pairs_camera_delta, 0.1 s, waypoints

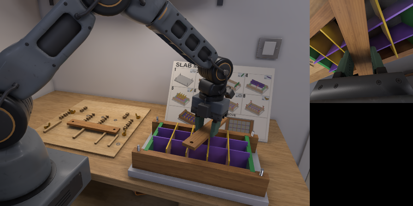R 160 79 644, -2 92 39, 78 26 -58, 39. Base. Camera 463, 1 -92 -39

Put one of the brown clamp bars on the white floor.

position x=+74 y=+13 z=-24 rotation rx=+0.4 ry=-10.6 rz=-5.3 grip=-9 | base forward=+0 left=+0 turn_left=+0.0
